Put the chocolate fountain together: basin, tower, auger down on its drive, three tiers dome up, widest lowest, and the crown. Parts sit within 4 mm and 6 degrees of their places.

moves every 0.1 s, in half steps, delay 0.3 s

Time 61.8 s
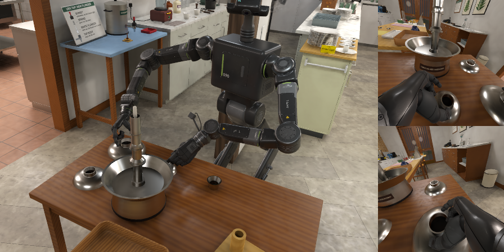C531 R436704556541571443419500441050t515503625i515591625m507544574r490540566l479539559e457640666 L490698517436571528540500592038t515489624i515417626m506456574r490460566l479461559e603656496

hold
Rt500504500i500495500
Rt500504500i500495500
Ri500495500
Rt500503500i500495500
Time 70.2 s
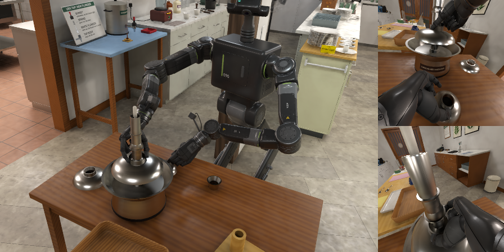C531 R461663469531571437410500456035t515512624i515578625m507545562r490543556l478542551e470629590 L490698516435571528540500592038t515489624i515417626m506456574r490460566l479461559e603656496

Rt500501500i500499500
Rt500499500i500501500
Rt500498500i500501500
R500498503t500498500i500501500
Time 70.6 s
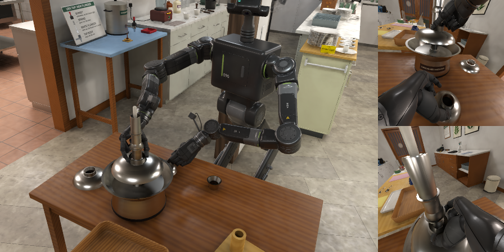C531 R461663469531571437410500456036t515511624i515580625m507545562r490543556l478542551e470629590 L490698516435571528540500592038t515489624i515417626m506456574r490460566l479461559e603656496

Rt500497500i500502500
Rt500493500i500509500m500499504r500498504l501498502
Ri500509500m500498507l500499503
Rt500496500m500499508r500498507l501498506
Rm500500506l500499504
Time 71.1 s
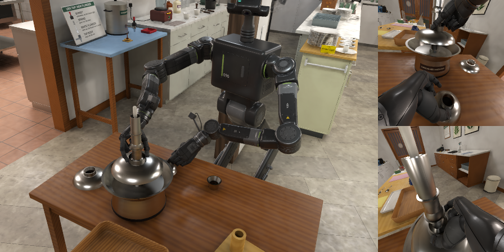C531 R461663469531571436410500456041t515508624i515582625m507545562r490543556l478542551e470629590 L490698516435571528540500592038t515489624i515417626m506456574r490460566l479461559e603656496

R497492513m500500505r500500504
R488480529r500500502l500500502
R474470549t500501500r500500502
R463468563
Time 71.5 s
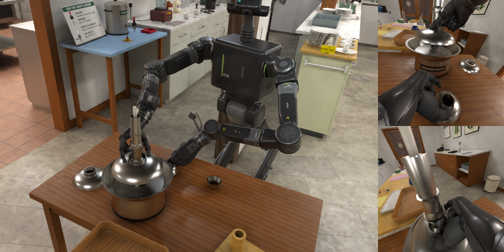C531 R461663470531571437410500456050t515502624i515590625m507543571r490541563l478540557e469629591 L490698516435571528540500592038t515489624i515417626m506456574r490460566l479461559e603656496

R449484570500502500500l500500501
R435508568500508500500
R424532562500512500500
R417546558500514500500
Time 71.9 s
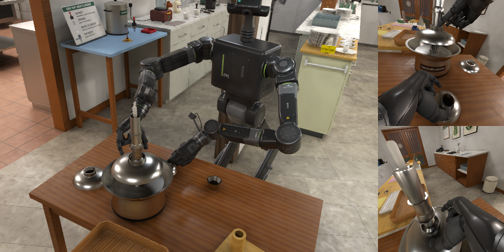C531 R455658479531571436410500456049t515503624i515590625m507543574r490541565l478540558e461628602 L490698516435571528540500592038t515489624i515417626m506456574r490460566l479461559e603656496

R414550556500516500500
R413552557500516500500
R414550556500516500500
R413552557500516500500
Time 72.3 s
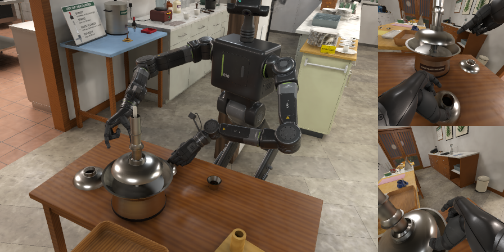C531 R439665492525571434407500464049t515503624i515590625m507543574r490541565l478540559e457632612 L490698516436571528540500592038t515489624i515417626m506456574r490460566l479461559e603656496

R415554554500516500500
R417556553500516500500
R431564539500516500500
R449574520500516500500
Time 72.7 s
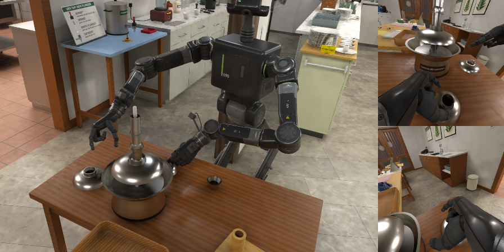C531 R421676503518571431403500475049t515503624i515590625m507543574r490541565l478540559e456636619 L490698517436571528540500592038t515489624i515417626m506456574r490460566l479461559e603656496

R474572499500514500500
R492552488500510503500
R502528488
R504512495
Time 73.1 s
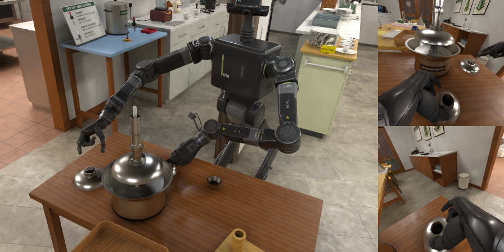C531 R408690509511571430401501485049t515503624i515590625m507543574r490541565l478540559e459642617 L490698517436571528540500592038t515489624i515417626m506456574r490460566l479461559e603656496

R502502501500502500500
hold
hold
hold
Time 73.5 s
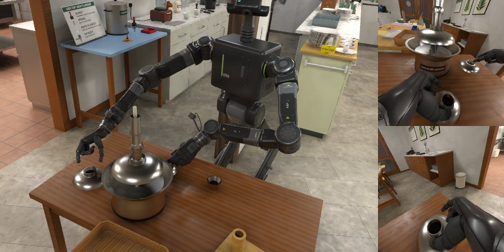C531 R407696507508571430401500489049t515503624i515590625m507543574r490541565l478540559e461644613 L490698516435571528540500592038t515489624i515417626m506456574r490460566l479461559e603656496

hold
R503496500
hold
R503496500
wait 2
R504510493t500501500
R504526485t501506500i501494500l501500500
R505536481t500502500i500498500l501499501
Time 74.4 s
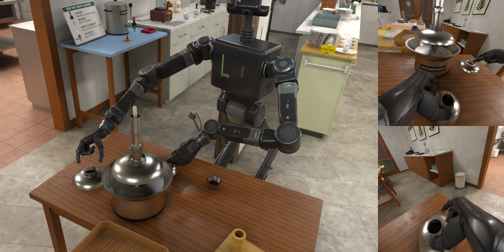C531 R407696507508571430401500489049t515503624i515590625m507543574r490541565l478540559e461644613 L490698516436571528540500592038t515489624i515417626m506456574r490460566l479461559e603656496

R503532481t500504500i500497500
R503526484t500501500
R503520490i500499500
hold
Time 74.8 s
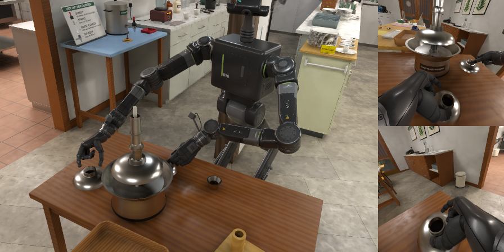C531 R408702504508571430401500489044t515506624i515587625m507543574r490541566l479539559e466646606 L490698516436571528540500592038t515489624i515417626m506456574r490460566l479461559e603656496

hold
hold
hold
R502498501
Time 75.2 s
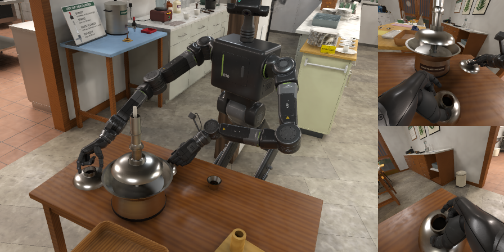C531 R408705502508571430401500489043t515507624i515586625m507543574r490541566l479539560e468647602 L490698516435571528540500592038t515489624i515417626m506456574r490460566l479461559e603656496

Rt500505500i500495500
hold
Ri500495500
Rt500504500i500495500
Ri500495500
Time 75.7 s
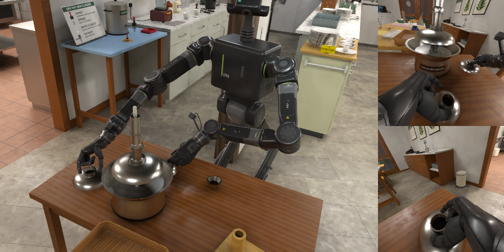C531 R408706502508571430401500489037t515511624i515582625m507543574r490541566l479539560e469647601 L490698516435571528540500592038t515489624i515417626m506456574r490460566l479461559e603656496

Rt500503500i500495500
Rt500504500i500499500
Rt500504500i500501500
Rt501505499i501494499l500500499
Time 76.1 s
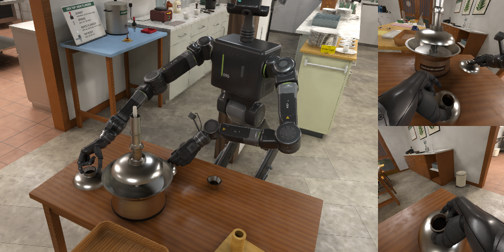C531 R408705502508571430401500489031t515515624i515578626m507543574r490541566l479539560e469647601 L490698516435571528540500592038t515489624i515417626m506456574r490460566l479461559e603656496

Rt501510499i502486498m500500497r500500497l500500498
Rt501515497i502480496l501500497
Rt501516498m500500497r500500497
R503484503t501518497m500500497r500500497l501501497
R503464503m500500497
R502438501m500500497r500500497l500500498
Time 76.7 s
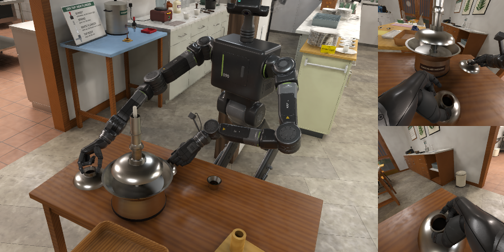C531 R408706502508571430401500489028t515516624i515575625m507543571r490540563l479539557e469647601 L490698516436571528540500592038t515489624i515417626m506456574r490460566l479461559e603656496

R506418500m500500497r500500497l500500498
R514400496498496499500
R525394489500494500500m500500497r500501498l500501498
R530390483500492500500
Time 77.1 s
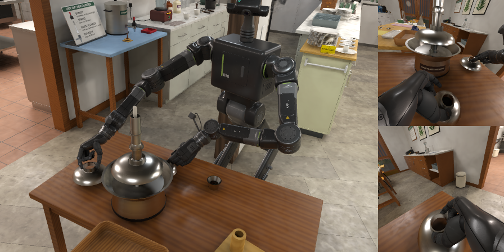C531 R408695502507571430401500489028t515516624i515575625m507543567r490540559l479539554e464643607 L490698516435571528540500592038t515489624i515417626m506456574r490460566l479461559e603656496

R534390481500490500500
R534388481500490500500m500501499r499501499l500501499
R534386481500490500500
R534388481500490500500
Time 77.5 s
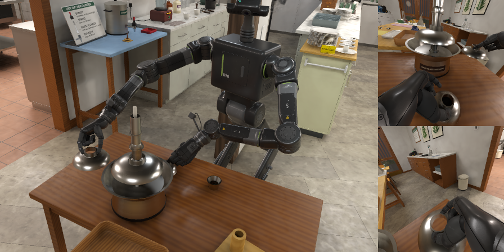C531 R413674499511571430401500485028t515516624i515575625m507543564r490541557l479540552e458634611 L490698516435571528540500592038t515489624i515417626m506456574r490460566l479461559e603656496

R534388481500490500500m500501499r500501499l500501499
R534388481500490500500
R534386481500490500500
R534386481500490500500
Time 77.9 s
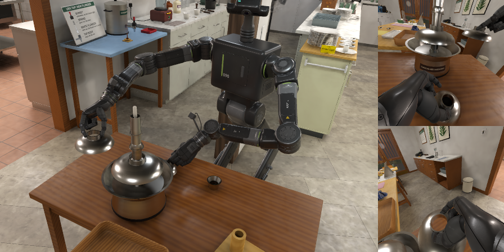C531 R420652495515571431402500478029t515516624i515575625m507545563r490542557l478541551e457624610 L490698516435571528540500592038t515489624i515417626m506456574r490460566l479461559e603656496

R534388481500490500500
R534390481500492500500
R534388481500492500500
R538390480500490500500
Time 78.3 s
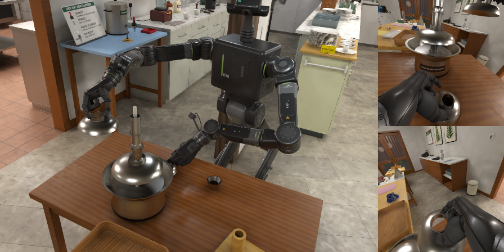C531 R426629491520571432404500471029t515516624i515575625m507545563r490543556l478542551e458613606 L490698516435571528540500592038t515489624i515417626m506456574r490460566l479461559e603656496

R543394476500490500500
R558410468500490500500
R574428458499490502500
R586454450499490502500
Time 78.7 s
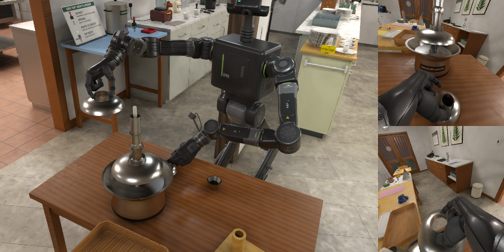C531 R434607486525571434406500465029t515516624i515575625m507545563r490543556l478542551e463601599 L490698516435571528540500592038t515489624i515417626m506456574r490460566l479461559e603656496

R594476444500492500500
R589496447500492500500
R576510457498494499500
R550526474498496499500
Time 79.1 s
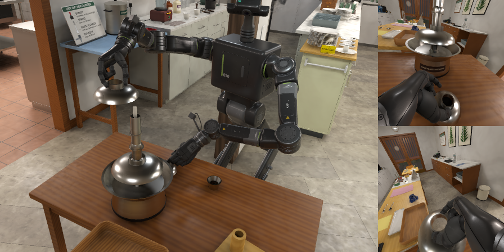C531 R451597476529571436409500459029t515516624i515575625m507545563r490543556l478542551e472594590 L490698516435571528540500592038t515489624i515417626m506456574r490460566l479461559e603656496

R525546489
R504560501
R499564504
R499558504
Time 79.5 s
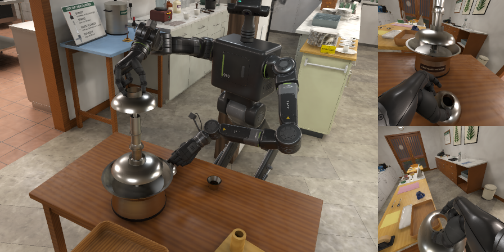C531 R462603469531571437410500456029t515516624i515575625m507545563r490543556l478542551e475596585 L490698516435571528540500592038t515489624i515417626m506456574r490460566l479461559e603656496

R502544504
R502526504
hold
hold
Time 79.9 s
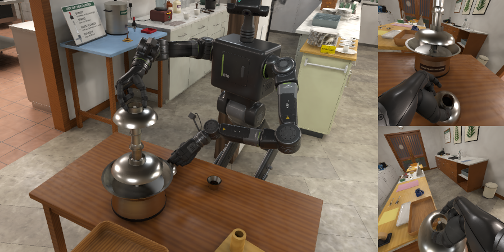C531 R462615469531570436410500456029t515516624i515575625m507545563r490543556l478542551e472603587 L490698516435571528540500592038t515489624i515417626m506456574r490460566l479461559e603656496

hold
hold
hold
R499496504
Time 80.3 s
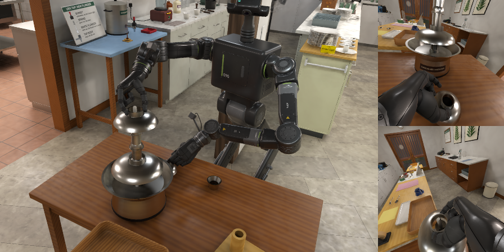C531 R462616469531570436410500456029t515516624i515575625m507545563r490543556l478542551e471604588 L490698516435571528540500592038t515489624i515417626m506456574r490460566l479461559e603656496

R498498506
hold
hold
R502496504
hold
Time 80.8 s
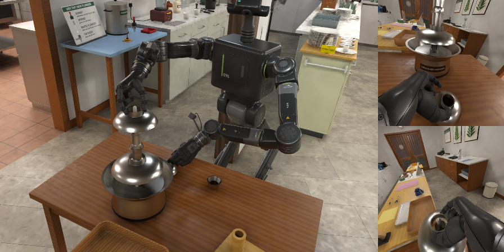C531 R462617469531570436410500456029t515516624i515575625m507545563r490543556l478542551e471604588 L490698516435571528540500592038t515489624i515417626m506456574r490460566l479461559e603656496

R500498503
R500508500
R500522500
R502540501
R500550503
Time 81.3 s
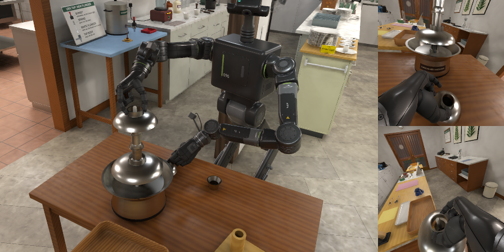C531 R462617469531570436410500456029t515516624i515575625m507545563r490543556l478542551e471604588 L490698516435571528540500592038t515489624i515417626m506456574r490460566l479461559e603656496

R500552503
R500546503
R502538504
R502530504
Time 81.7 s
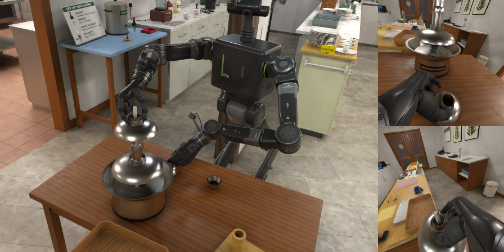C531 R462627469531571437410500456029t515516624i515575625m507545563r490543556l478542551e470609588 L490698516435571528540500592038t515489624i515417626m506456574r490460566l479461559e603656496

R500524503
R500526503 L499500502
R500536503 L493510505
R500544503 L487522510
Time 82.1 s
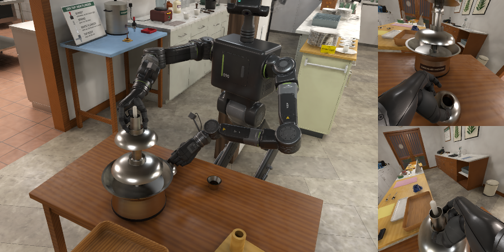C531 R462634469531570436410500456029t515516624i515575625m507545563r490543556l478542551e469613589 L490698516435571528540500592038t515489624i515417626m506456574r490460566l479461559e603656496

R500540503 L483530511
R500532503 L483532511e480514512
R502524504 L485524511
R502520504 L491516508
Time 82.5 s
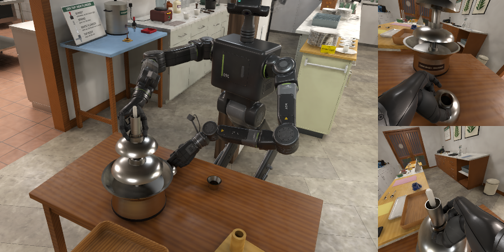C531 R462643469531571436410500456029t515516624i515575625m507545563r490543556l478542551e469617590 L488702517436571528540500592038t515489624i515417626m506456574r490460566l479461559e601658498

R502512504 L496508505
L499502502
hold
hold
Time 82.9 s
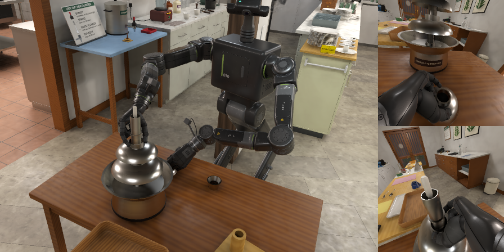C531 R462647469531570436410500456029t515516624i515575625m507545563r490543556l478542551e469620590 L485707519436571528540500592038t515489624i515417626m506456574r490460566l479461559e598660499

R500496503
Rt503518497i502483497
L500498503
L499498504
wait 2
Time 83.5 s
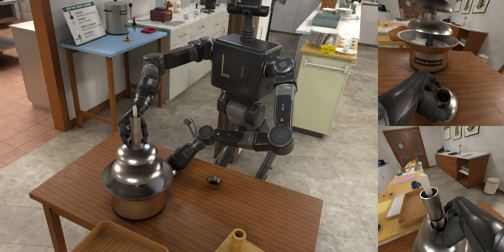C531 R462647469531571436410500456029t516516624i515575625m507545563r490543556l478542551e469620590 L485707519435571528540500592038t515489624i515417626m506456574r490460566l479461559e598660500

hold
Rt500509499i501491499 Lt500495500i500504500
Rt499500500i500499500
Rt500499500i500501500 Lt500495500i500504500
Rt500499500i500501500 Lt500496500i500505500
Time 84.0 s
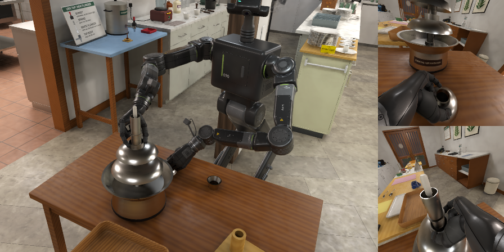C531 R462647469531571436410500456029t516516624i515575625m507545563r490543556l478542551e469620590 L485707519435571528540500592037t515489624i515418626m506456574r490460566l479461559e598660500

Rt501498500i500502500 Lt500497500i500505500
Rt501497500i500502500 Lt500497500i500506500
Rt500492500i500509500m500499504r500500503l500499503 Lt500497500i500506500
Rt499494500m500498507r500499504 Lt500496500i500506500
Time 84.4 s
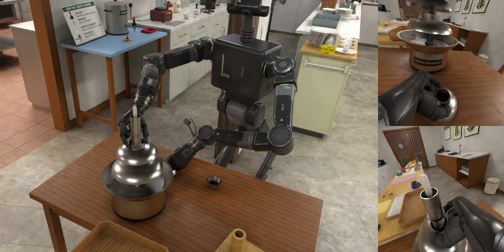C531 R462647469531570436410500456033t516514624i515577625m507545563r490543556l478542551e469620590 L485707519435571528540500592028t515483624i515424626m506456574r490460566l479461559e598660500

Rm500498507r500498507l501498506 Lt500501500i500502499
Rm500500506l500499503 Lt500495499i501507498m500500499
R502498501m500501505r500501503l500500503 Lt501489498i502512497m500500497r500500497l500499498
Rr500500502l500500502 Lt501484497i502514497l501500497
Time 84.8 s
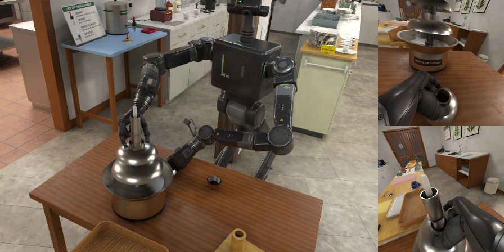C531 R462647469531570436410500456043t516507624i515586625m507543569r490541561l478540555e469620590 L485707519435571528540500592025t515482624i515428626m506456574r490460566l479461559e598660500

R497492510r500500502 L502488501m500500497r500500497l501499497
R490482528e482502521 L502468501m500500497r500500497l501499498
R480472546r500499501l501500501 L502442501i501514497m500500497r500500497l501499498
R471466559 L500420503m500500497r500500497l500500498
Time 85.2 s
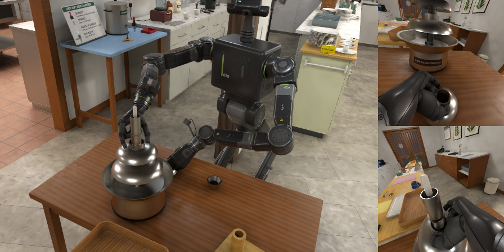C531 R462647469531571437410500456044t515506624i515586625m507544574r490541565l478540558e468620590 L485706519436571528540500592023t515480624i516429625m507456571r490460563l479461556e598660500

R461466569 L500406503e492454475
R451472574l500499501 L499394502m500500497r500499497l500500498e489446473
R443480577 L499390502e488444474
R435486581 L499388502m500500497l500499498e487446476
